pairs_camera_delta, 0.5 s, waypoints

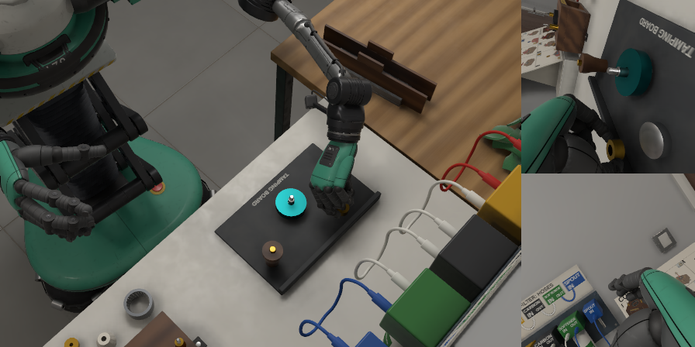R -217 9 812, 99 6 10, 4 67 -74, 96, tips 15 -12 123, 21 106 124, 4 106 125, -13 107 122, -28 104 102. L 154 62 1207, 41 75 52, 70 -62 34, 9, tips 15 -30 124, 16 -64 125, 6 -43 68, -9 -40 60, -21 -39 54. Base. Camera 1128, 0 -48 -88

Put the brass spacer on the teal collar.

R: position x=+0 y=-1 z=+1 rotation rx=-0.2 ry=+0.0 rz=+0.0 | L: position x=-70 y=-23 z=-21 rotation rx=+0.9 ry=-2.5 rz=-3.0 grip=-9 thumb thumb_x=+1 thumb_y=-7 thumb_z=-2 index index_x=+0 index_y=+6 index_z=-2 middle middle_x=+0 middle_y=-1 middle_z=-5 ring ring_x=+0 ring_y=-1 ring_z=-3 little little_x=+0 little_y=-1 little_z=-2 | base forward=+0 left=+0 turn_left=+0.0
